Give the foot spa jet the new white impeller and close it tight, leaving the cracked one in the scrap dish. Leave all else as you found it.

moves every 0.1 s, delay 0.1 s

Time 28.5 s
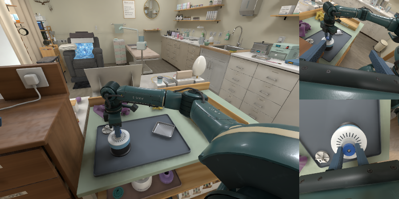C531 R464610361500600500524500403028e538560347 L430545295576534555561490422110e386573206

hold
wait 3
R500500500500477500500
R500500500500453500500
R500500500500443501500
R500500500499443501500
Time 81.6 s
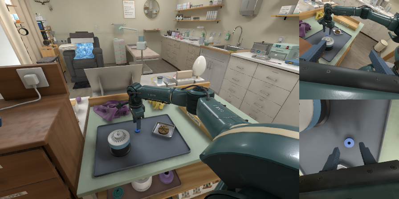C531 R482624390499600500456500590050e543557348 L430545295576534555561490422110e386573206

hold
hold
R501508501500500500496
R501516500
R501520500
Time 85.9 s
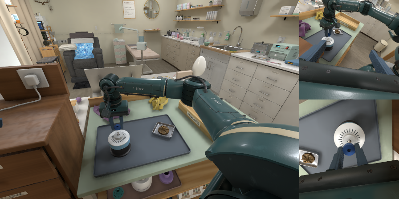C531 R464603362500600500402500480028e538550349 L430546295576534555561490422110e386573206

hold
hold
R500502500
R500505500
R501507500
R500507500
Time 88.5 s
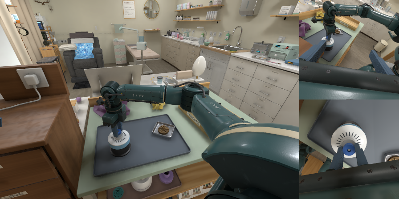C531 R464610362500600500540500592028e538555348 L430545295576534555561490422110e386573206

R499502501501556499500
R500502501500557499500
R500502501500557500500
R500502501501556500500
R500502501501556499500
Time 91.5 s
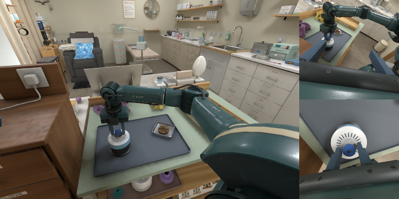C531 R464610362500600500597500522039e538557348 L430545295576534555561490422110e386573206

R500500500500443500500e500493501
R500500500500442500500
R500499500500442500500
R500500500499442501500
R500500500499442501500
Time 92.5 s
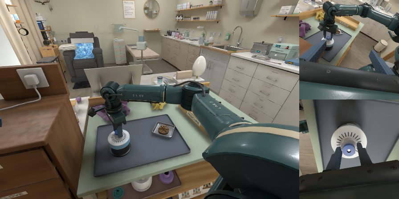C531 R464610362500600500433500574039e538554348 L430545295576534555561490422110e386573206

R500499500500443500500
R500500500500443500500
R500500500499442500500
R500500500499442500500
R500500500499442501500
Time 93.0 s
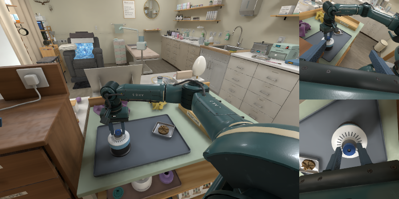C531 R464610362500600500402500479039e538553348 L430545295576534555561490422110e386573206

R500500500500446501500
R500500500500465500500
hold
R500500500500498500500
R500500500500500500461
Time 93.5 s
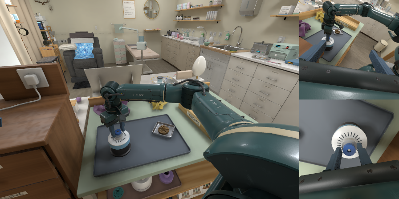C531 R464610362500600500433500426039e538552348 L430545295576534555561490422110e386573206

hold
hold
hold
hold
hold
R500500500500524500500
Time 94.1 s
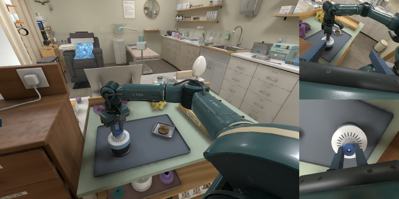C531 R464610361500600500433500426027e538552348 L430545295576534555561490422110e386573206

R500500500501547500500e501499500
R500500500501557500500
R500500500500557499500
R500500500500558499500
R500500500501558499500
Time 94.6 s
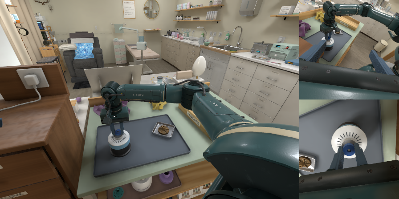C531 R464610361500600500400500490027e538553348 L430545295576534555561490422110e386573206

R500500500501558499500
R500500500500558499500
R500500500500558499500
R500500500500558499500e500500500
R500500500500557499500
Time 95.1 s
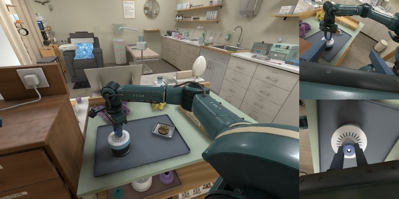C531 R464610361499600500442499581027e539554348 L430545295576534555561490422110e386573206

R500500500500558499500
R500500500500558499500
R500500500500558499500
R500500500500558499500
R500500500499558499500
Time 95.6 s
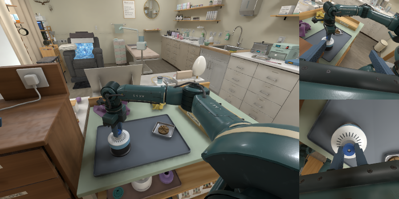C531 R464610361499600501541500591027e539555348 L430545295576534555561490422110e386573206

R500500500499558499500
R500500500500558499500
R500500500500558499500e499499500
R500500500500558499500
R500500500500558499500
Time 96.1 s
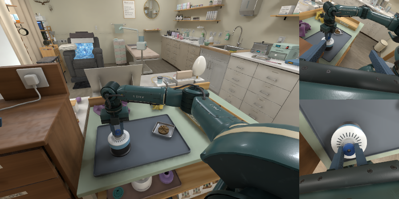C531 R464610361499600500599501511027e539556348 L430545295576534555561490422110e386573206

R500500500500557499500
R500500500500557499500
R500500500499558499500
R500500500499558499500
R500500500500554499500
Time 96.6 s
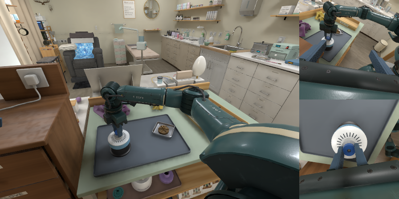C531 R464610361499600500560501420027e538558348 L430545295576534555561490422110e386573206

R500500500499535499500
R500500500499514499500
hold
hold
R500500500500500500512
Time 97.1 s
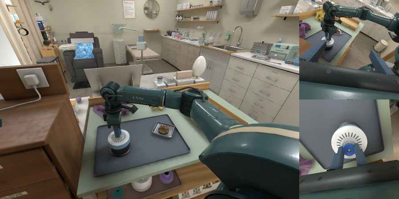C531 R464610362500600500512500401027e538559347 L430545295576534555561490422110e386573206

hold
hold
R501500500
R501500500499496500500
R500500500499477500500
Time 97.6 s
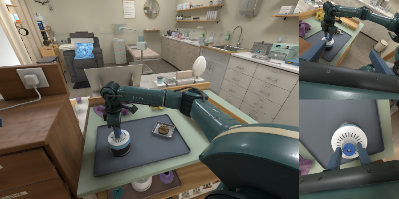C531 R464610361500600500512501401039e538559347 L430545295576534555561490422110e386573206

R500500500500456500500
R500500500500444500500
R500500500500442500500
R500500500500442500500
R500500500500442501500
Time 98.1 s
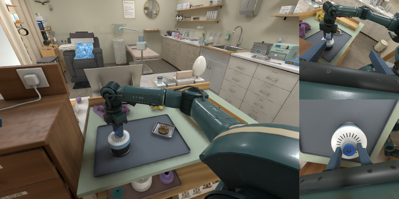C531 R464610362500600500576500434039e538558348 L430545295576534555561490422110e386573206

R500500500499443501500
R500500500499443500500
R500500500500442500500
R500500500500442501500
R500500500500442501500e502494501
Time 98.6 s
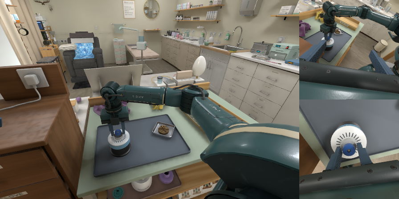C531 R464610361500600500595500532039e538557348 L430545295576534555561490422110e386573206

R500500500500442500500
R500499500500442500500
R499500500499442500500
R500500500499443501500
R500500500499443501500
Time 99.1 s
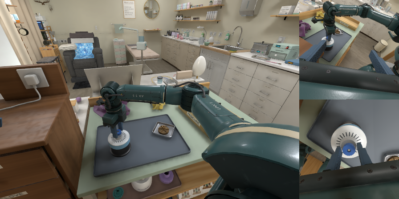C531 R464610362500600500520500598039e538554348 L430545295576534555561490422110e386573206

R501500500500442500500
R500500500500442500500
R499500500500442501500
R499500500500442501500
R500500500500442500500
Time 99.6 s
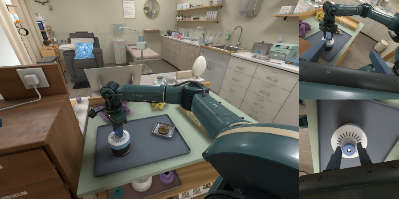C531 R464610362500600500425500567039e538554348 L430545295576534555561490422110e386573206

R500500500500443500500
R500500500499443500500
R500500500499442500500
R500500500499442500500
R500500500500446501500
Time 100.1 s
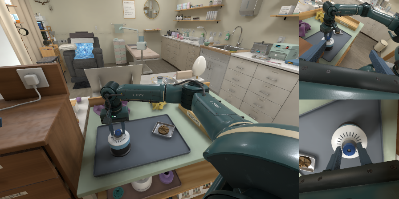C531 R464610362500600500405500469039e538553348 L430545295576534555561490422110e386573206

R500500500500465501500
hold
hold
R500500500500500499461
hold
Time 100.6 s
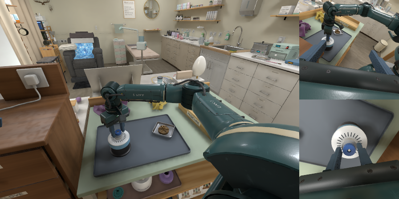C531 R464610362500600500433500426039e538552348 L430545295576534555561490422110e386573206

R500500500500500500500
hold
hold
hold
R500500500500523500500e502498500
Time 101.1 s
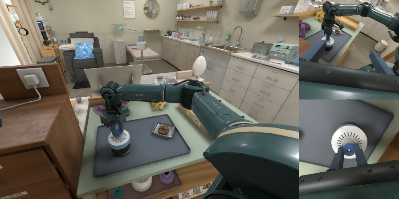C531 R464610361500600500433500426027e538552348 L430545295576534555561490422110e386573206

R500500500500547500500
R500500500501557500500
R500500500501558500500
R500500500500558499500
R500500500500558499500
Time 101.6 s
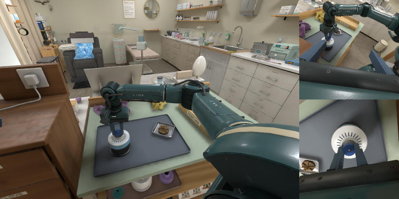C531 R464610361500600500400500501027e538553348 L430545295576534555561490422110e386573206

R500500500501558499500
R500500500501558499500
R500500500500557499500
R500500500500557499500e500499500
R500500500500558499500
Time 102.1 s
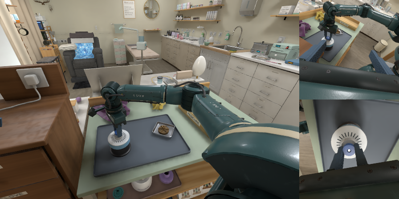C531 R464610361499600500450500587027e539554348 L430545295576534555561490422110e386573206

R500500500500558499500
R500500500500558499500
R500500500500558499500
R501500500500558498500
R501500500500558498500
